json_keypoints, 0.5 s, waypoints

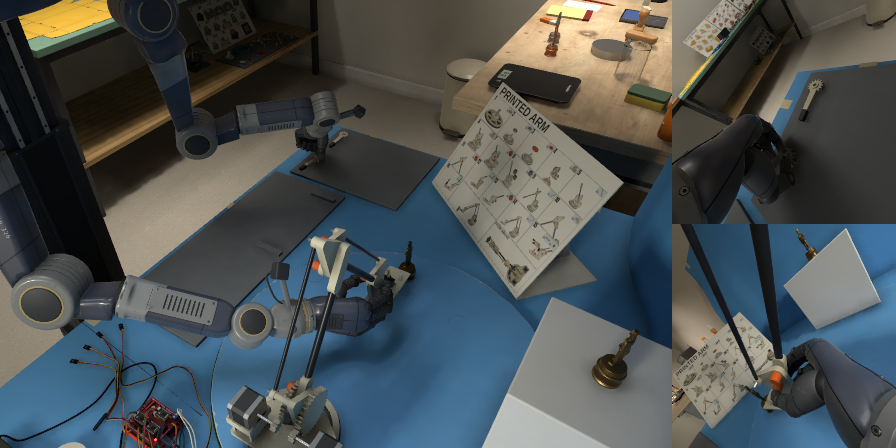R 614 73 118, 11 97 -19, 99 -11 2, 28, tips 16 26 124, 21 69 125, 4 69 125, -13 64 121, -28 66 110. L 264 542 13, 0 0 -100, 71 -70 0, 2, tips 17 -33 106, 18 -57 107, 7 -44 74, -10 -40 66, -22 -39 59. Base. Camera 838 -548 816, -33 69 -65, 90 43 -1
{"right": {"points": [600.8, -44.0, 140.8, 590.6, 75.6, 117.4, 638.0, 70.3, 118.2], "thumb": [15.5, 26.3, 124.0], "index": [20.8, 69.1, 125.1], "middle": [4.3, 68.8, 125.2], "ring": [-12.6, 63.6, 121.4], "little": [-27.6, 66.2, 109.7]}, "left": {"points": [263.5, 541.9, 132.7, 271.3, 534.0, 12.7, 255.8, 549.4, 12.7], "thumb": [17.3, -33.5, 106.3], "index": [18.5, -57.3, 107.4], "middle": [6.5, -43.6, 73.9], "ring": [-9.9, -40.2, 65.8], "little": [-21.6, -39.0, 59.3]}, "base": [0.0, 0.0, 0.000]}

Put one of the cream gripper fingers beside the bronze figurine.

{"right": {"points": [599.3, -44.3, 141.5, 598.1, 74.5, 118.0, 630.7, 70.3, 118.4], "thumb": [16.2, 41.3, 119.9], "index": [20.3, 58.3, 122.3], "middle": [4.2, 64.9, 124.1], "ring": [-12.6, 63.6, 121.5], "little": [-27.4, 66.8, 109.6]}, "left": {"points": [264.4, 540.6, 150.7, 271.5, 532.9, 30.8, 257.3, 546.9, 30.7], "thumb": [18.6, -40.8, 103.3], "index": [19.6, -51.8, 105.3], "middle": [6.6, -43.7, 68.7], "ring": [-9.8, -40.1, 60.2], "little": [-21.0, -39.0, 55.2]}, "base": [0.0, -0.3, 0.000]}
